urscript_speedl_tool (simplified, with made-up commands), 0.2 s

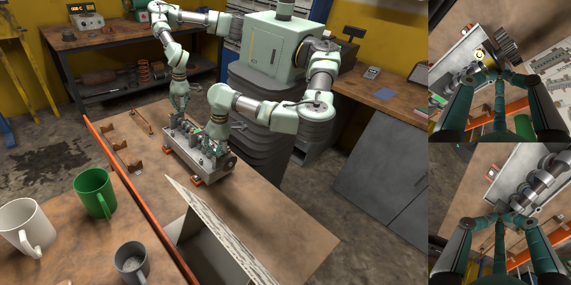R -125 602 937, 0 100 0, -69 0 -72, 8, tips 0 -12 147, 11 6 147, -11 6 147. L 41 602 647, 1 100 0, 55 0 -83, 8, tips 0 12 146, 10 -6 146, -11 -6 146. Base. Camera 780, 3 65 76, 100 -5 0

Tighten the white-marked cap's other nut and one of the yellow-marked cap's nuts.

right: speedl(in_tool([-0.004, 0.000, 0.002, 0.00, 0.00, 2.15]), a=5)
right: rq_move(255)
right: set_thumb([0.000, 0.000, 0.000])
right: set_index([0.006, 0.002, 0.003])
right: set_middle([0.000, 0.000, 0.000])
left: speedl(in_tool([0.001, 0.001, 0.002, 0.03, -0.01, 2.18]), a=5)
left: rq_move(255)
left: set_thumb([0.000, 0.000, 0.000])
left: set_index([0.000, 0.000, 0.000])
left: set_middle([0.000, 0.000, 0.000])
set_base([0.000, 0.000, 0.00])
